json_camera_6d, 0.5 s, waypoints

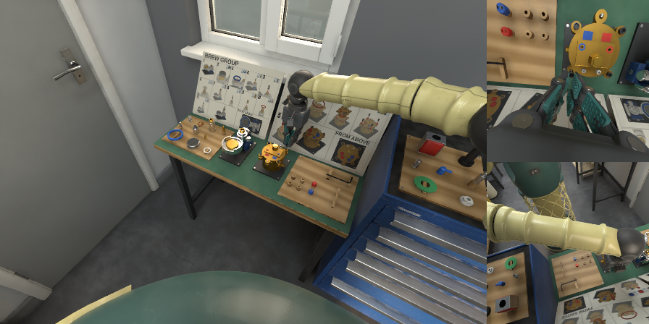R 184 -88 904, 0 68 73, -75 -49 45, 9. Camera 1472, 0 -67 -74
{"arm": {"position": [0.184, -0.088, 0.904], "rotation": [-0.664, 0.547, -0.510, -0.748, -0.487, 0.451], "gripper": 0.009}}

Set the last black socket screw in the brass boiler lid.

{"arm": {"position": [0.183, -0.086, 0.905], "rotation": [-0.664, 0.549, -0.508, -0.748, -0.490, 0.448], "gripper": 0.000}}
